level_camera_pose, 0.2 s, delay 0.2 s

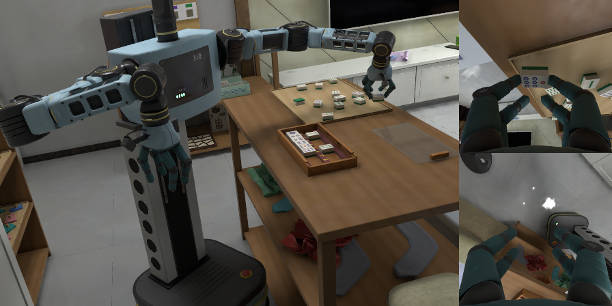R -191 459 891, 0 100 0, -75 0 66, 56, tips 19 -36 131, 19 36 131, -19 36 131, -19 -36 131. L 491 571 1632, 4 90 42, -100 1 8, 36, tips 19 25 131, 19 -27 131, -19 -17 129, -19 17 129. Base. Camera 648, -5 42 91, 99 11 0
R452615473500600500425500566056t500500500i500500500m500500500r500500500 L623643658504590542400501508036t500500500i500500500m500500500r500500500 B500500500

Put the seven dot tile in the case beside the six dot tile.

R452615473501600500425500566056i500499500 L606635634533591527430504571022t500498500i500504499m500495501r500506501
